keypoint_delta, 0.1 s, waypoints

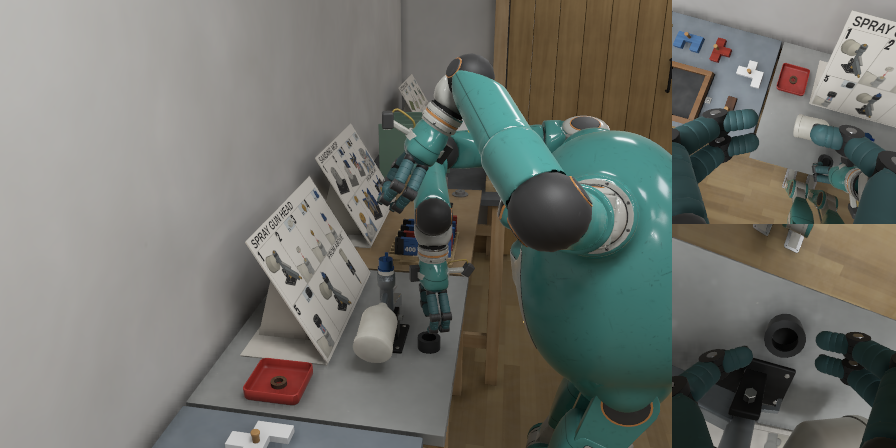R 163 680 1139, -1 100 0, 12 0 -99, 53, tips 0 -36 133, 12 34 134, -12 34 134. L 61 351 975, -57 82 3, 3 -1 100, 42, tips 0 31 129, 12 -29 130, -12 -29 130. Base. Camera 739, -2 37 93, 100 5 0

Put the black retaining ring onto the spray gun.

R500507500500500504501499495t500500500i500500500m500500500 L500500500500500496500500505t500501500i500501500m500500500 B500500500
